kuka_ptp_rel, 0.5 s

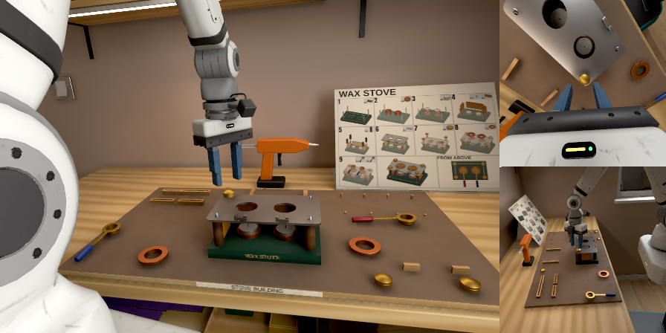R joints -5 25 118 0 37 126, 515 39 129, 0 0 -100, -86 51 0, 40. Torso joints 587. Base. Camera -13 -204 329, 90 33 -30, 32 -94 -6

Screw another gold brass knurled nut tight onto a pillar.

PTP_REL {A1 -2.78, A2 6.26, A3 -13.27, A4 -0.33, A5 7.05, A6 -42.35}
